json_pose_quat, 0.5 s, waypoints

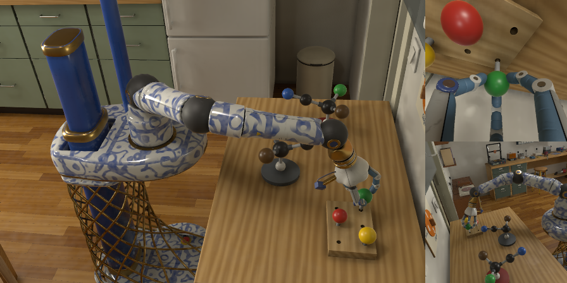R 716 -199 89, 41 14 -90, 10 98 20, 35, tips 0 -25 145, 23 14 146, -21 13 146. Base. Camera 531 -1167 1001, -18 78 -60, 98 17 -7
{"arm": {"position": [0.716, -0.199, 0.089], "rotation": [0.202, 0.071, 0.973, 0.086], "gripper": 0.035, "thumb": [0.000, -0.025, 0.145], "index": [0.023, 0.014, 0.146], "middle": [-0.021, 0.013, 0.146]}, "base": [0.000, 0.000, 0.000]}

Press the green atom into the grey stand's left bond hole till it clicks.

{"arm": {"position": [0.683, -0.182, 0.160], "rotation": [0.290, -0.062, 0.955, -0.015], "gripper": 0.020, "thumb": [0.000, 0.010, 0.124], "index": [-0.019, -0.011, 0.111], "middle": [0.020, -0.011, 0.110]}}
